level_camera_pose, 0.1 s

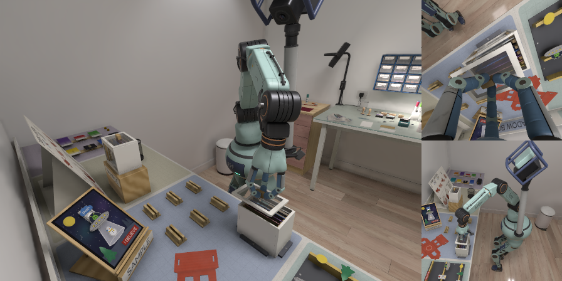R 138 376 481, -7 100 2, -28 0 -96, 10, tips 0 -13 146, 10 5 144, -13 7 145. Base. Camera 534, -1 40 92, 100 3 0
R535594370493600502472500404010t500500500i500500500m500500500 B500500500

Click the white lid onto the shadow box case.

R535594370493600502472500404000t499509495i499499500m512488492
